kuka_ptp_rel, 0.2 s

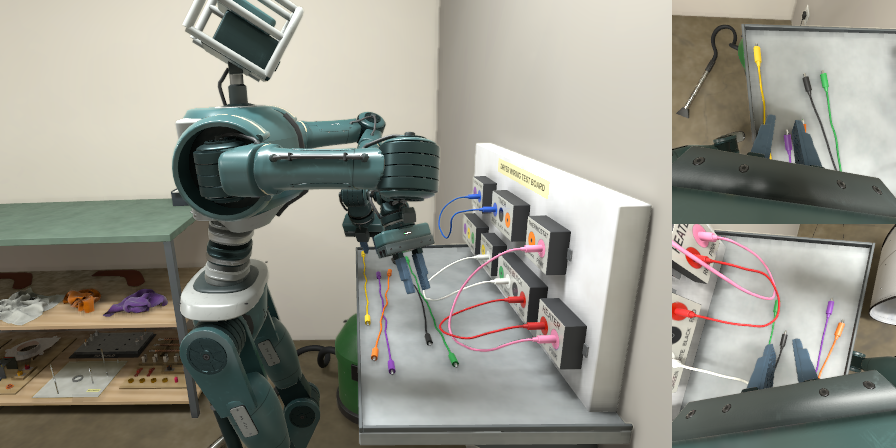R joints 93 22 -109 117 -107 100 -19, 389 -133 120, 23 -43 -87, -91 -42 -4, 25. L joints 94 34 -125 133 -117 94 -3, 314 217 75, 21 45 -87, 95 -32 6, 25. Torso joints 470. Base. Camera 263 -964 507, -4 96 -29, 100 3 -4

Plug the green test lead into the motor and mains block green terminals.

R: PTP_REL {A1 -0.16, A2 -3.26, A3 -1.57, A4 -3.53, A5 4.77, A6 -0.47, A7 6.72}
L: PTP_REL {A1 -0.06, A2 3.48, A3 -0.34, A4 -6.76, A5 2.65, A6 -1.49, A7 -2.35}
